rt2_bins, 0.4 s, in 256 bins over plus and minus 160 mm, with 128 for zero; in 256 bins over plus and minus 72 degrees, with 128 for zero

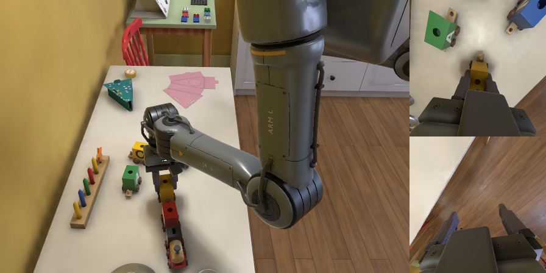R 267 -287 165, 0 0 -100, 0 -100 0, 94. L 303 203 71, 0 0 -100, -61 -79 0, 34. Base. Camera -202 679 800, 48 -60 -64, -77 -64 2

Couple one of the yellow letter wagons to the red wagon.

0 128 128 128 128 128 128 0 128 128 127 128 128 128 180 128 128 128
